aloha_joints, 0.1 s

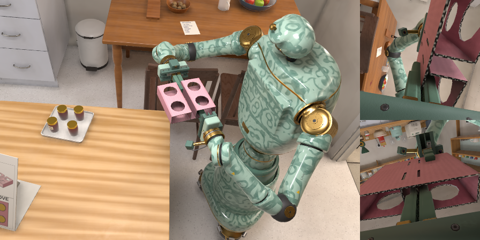R joints 55 36 -31 107 -74 64 115, 473 -52 395, -1 100 1, -100 -1 -1, 2. L joints 51 38 -32 115 133 -58 63, 445 36 377, 1 -100 -1, 1 -1 100, 2. Torso joints 307. Base. Camera 860 709 1225, -30 -57 -76, -93 34 11
[0.889, 0.655, -0.566, 2.014, 2.320, -1.017, 1.104, 0.02, 0.961, 0.632, -0.547, 1.874, -1.291, 1.121, 1.999, 0.01, 0.307, 0.000, 0.000, 0.000]

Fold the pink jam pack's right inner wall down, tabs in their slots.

[0.883, 0.648, -0.559, 2.012, 2.336, -1.024, 1.086, 0.00, 0.963, 0.637, -0.550, 1.873, -1.297, 1.119, 2.005, 0.00, 0.307, 0.000, 0.000, 0.000]
